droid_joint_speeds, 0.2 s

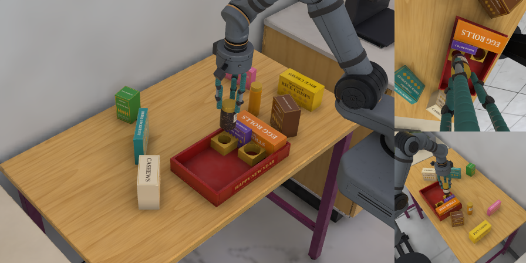R joints -11 -3 28 109 -12 48 31, 560 123 187, 2 1 -100, -49 -87 -2, 46. Torso joints 836. Base. Camera -321 1092 1216, 54 -52 -66, -68 -73 2

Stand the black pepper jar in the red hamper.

[0.03, 0.01, -0.53, 0.98, 0.15, -0.53, 0.11, 0.67, 0.000, 0.000, 0.000, 0.00]
